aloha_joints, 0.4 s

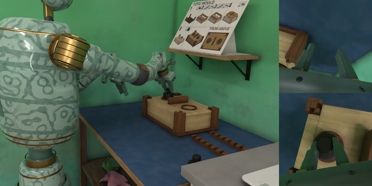R joints 74 -3 -52 48 58 -83 -133, 703 -9 979, 52 15 -84, 28 -96 0, 29. L joints 36 14 -27 114 70 -141 -94, 512 156 951, 44 -2 -90, 3 100 -1, 46. Torso joints 343. Base. Camera -273 -1101 1307, 56 79 -23, 82 -58 2
[0.627, 0.236, -0.472, 1.988, 1.218, -2.457, -1.646, 0.42, 1.297, -0.048, -0.899, 0.839, 1.005, -1.449, -2.320, 0.27, 0.343, 0.000, 0.000, 0.000]

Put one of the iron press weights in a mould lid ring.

[0.627, 0.237, -0.472, 1.986, 1.217, -2.454, -1.648, 0.42, 1.287, -0.051, -0.906, 0.824, 0.993, -1.421, -2.331, 0.17, 0.343, 0.000, 0.000, 0.000]
